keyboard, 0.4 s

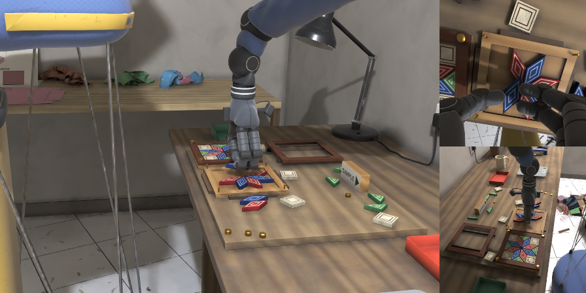R 64 436 1219, 1 100 1, 31 0 -95, 20, tips 0 -24 159, 15 19 161, -15 17 160. Camera 497, 1 30 95, 100 -3 0

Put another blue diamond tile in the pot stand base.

> a22 f2 s9 e7 x15
